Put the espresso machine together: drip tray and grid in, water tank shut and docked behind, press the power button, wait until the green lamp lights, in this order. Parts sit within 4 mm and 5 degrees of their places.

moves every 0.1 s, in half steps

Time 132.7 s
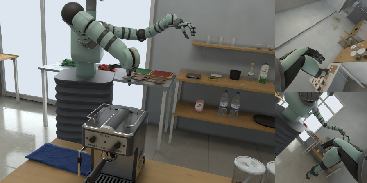C518 R497574529506590544511456589081t513489603i520589604m505590606e434508505 L579529634539579453450561561027t513481604i520441605m506441606e509540715

B444499542
B440499545
B436498547
B433498549
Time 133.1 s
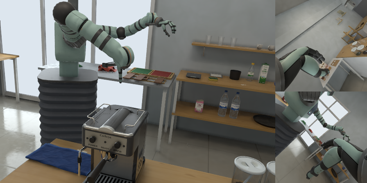C518 R484574537500590544498456590081t513489603i520589604m505590606e426508505 L551529653546579459442561553027t513481604i520441605m506441606e470540723

B431498551
B430498551
B430498551
B430498552
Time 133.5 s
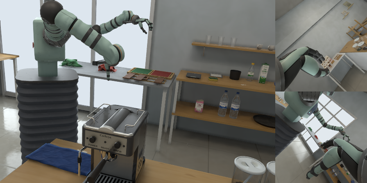C518 R467574543493590544484456588081t513489603i520589604m505590606e416509502 L514529668552579467434561543027t513481604i520441605m506441606e425540724

B431498551
B433498550
B435498548
B437498546
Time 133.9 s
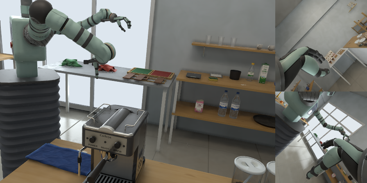C518 R451574547486590542471456585081t513489603i520589604m505590606e407509499 L479529678556579476428561533027t513481604i520441605m506441606e381540719

B441499544
B445499541
B450499537
B455499533
